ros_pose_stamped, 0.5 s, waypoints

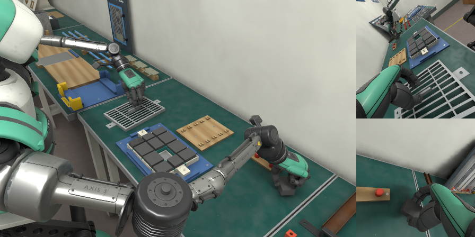R 715 -271 43, 3 0 -100, 94 -34 2, 34, tips 15 22 124, 23 71 125, 6 70 125, -10 40 61, -20 39 55. L 431 322 57, 2 -6 -100, -35 94 -6, 19, tips 15 -30 125, 24 -64 125, 7 -64 126, -10 -40 66, -22 -39 60. Base. Camera 215 -658 670, 32 75 -58, 92 -40 -2
right_pose: {position: {x: 0.7153, y: -0.2713, z: 0.0431}, orientation: {x: 0.819, y: 0.573, z: 0.012, w: 0.007}}
right_gripper: {position: 0.0337}
right_thumb: {thumb_x: 0.0155, thumb_y: 0.0219, thumb_z: 0.1241}
right_index: {index_x: 0.0234, index_y: 0.0708, index_z: 0.1251}
right_middle: {middle_x: 0.0064, middle_y: 0.0704, middle_z: 0.1249}
right_ring: {ring_x: -0.0096, ring_y: 0.0399, ring_z: 0.0613}
right_little: {little_x: -0.0204, little_y: 0.0389, little_z: 0.0551}
left_pose: {position: {x: 0.4312, y: 0.3216, z: 0.0565}, orientation: {x: -0.177, y: 0.984, z: -0.032, w: 0.002}}
left_gripper: {position: 0.0195}
left_thumb: {thumb_x: 0.0150, thumb_y: -0.0295, thumb_z: 0.1246}
left_index: {index_x: 0.0236, index_y: -0.0641, index_z: 0.1251}
left_middle: {middle_x: 0.0066, middle_y: -0.0639, middle_z: 0.1255}
left_ring: {ring_x: -0.0099, ring_y: -0.0401, ring_z: 0.0660}
left_little: {little_x: -0.0215, little_y: -0.0390, little_z: 0.0596}
base: {forward: 0.0000, left: 0.0000, turn_left: 0.000}

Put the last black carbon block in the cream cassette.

right_pose: {position: {x: 0.6437, y: -0.1956, z: 0.0738}, orientation: {x: 0.779, y: 0.627, z: 0.007, w: 0.005}}
right_gripper: {position: 0.0187}
right_thumb: {thumb_x: 0.0163, thumb_y: 0.0339, thumb_z: 0.1214}
right_index: {index_x: 0.0228, index_y: 0.0654, index_z: 0.1240}
right_middle: {middle_x: 0.0062, middle_y: 0.0652, middle_z: 0.1232}
right_ring: {ring_x: -0.0095, ring_y: 0.0408, ring_z: 0.0568}
right_little: {little_x: -0.0209, little_y: 0.0400, little_z: 0.0520}
left_pose: {position: {x: 0.4309, y: 0.3218, z: 0.0566}, orientation: {x: -0.177, y: 0.984, z: -0.032, w: 0.002}}
left_gripper: {position: 0.0194}
left_thumb: {thumb_x: 0.0152, thumb_y: -0.0295, thumb_z: 0.1239}
left_index: {index_x: 0.0236, index_y: -0.0642, index_z: 0.1251}
left_middle: {middle_x: 0.0065, middle_y: -0.0636, middle_z: 0.1258}
left_ring: {ring_x: -0.0099, ring_y: -0.0401, ring_z: 0.0659}
left_little: {little_x: -0.0209, little_y: -0.0390, little_z: 0.0602}
